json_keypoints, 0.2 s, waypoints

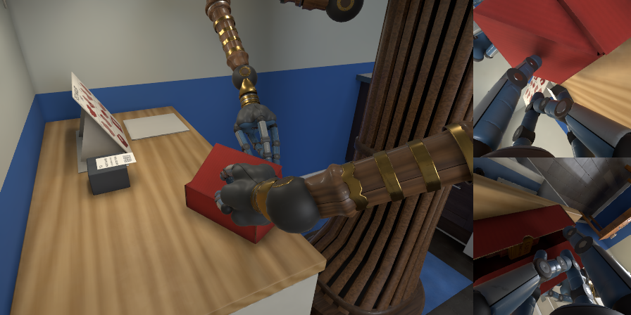R 536 -17 977, 14 69 -71, 14 69 71, 0, tips 0 28 160, 32 5 190, 0 34 189, -32 5 190. L 688 93 993, -10 -88 -47, -28 48 -83, 0, tips 0 -26 160, 46 11 191, -1 -35 190, -32 -3 190. Base. Camera 950 608 1382, -41 -79 -46, -89 46 1
{"right": {"points": [519.7, -99.7, 1062.2, 534.9, -23.5, 970.2, 537.7, -9.7, 984.3], "thumb": [0.0, 27.9, 160.0], "index": [32.4, 5.4, 189.9], "middle": [-0.4, 34.3, 189.0], "ring": [-32.2, 5.2, 190.1]}, "left": {"points": [699.5, 198.4, 1048.9, 684.8, 97.7, 984.4, 690.4, 88.2, 1001.1], "thumb": [0.0, -26.5, 160.4], "index": [46.1, 10.6, 191.0], "middle": [-1.1, -34.8, 190.0], "ring": [-32.0, -3.2, 189.7]}, "base": [0.0, 0.0, 0.000]}

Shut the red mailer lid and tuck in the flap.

{"right": {"points": [513.6, -102.7, 1060.9, 528.8, -26.5, 969.0, 531.6, -12.6, 983.1], "thumb": [0.0, 28.9, 159.0], "index": [32.6, 5.5, 189.4], "middle": [-0.4, 32.7, 187.8], "ring": [-40.4, 5.1, 190.1]}, "left": {"points": [699.9, 200.1, 1064.5, 687.0, 99.8, 999.2, 693.5, 90.3, 1015.6], "thumb": [0.0, -28.3, 159.3], "index": [36.9, -0.4, 190.5], "middle": [-1.1, -32.4, 189.5], "ring": [-31.5, -3.2, 189.8]}, "base": [0.0, 0.0, 0.001]}
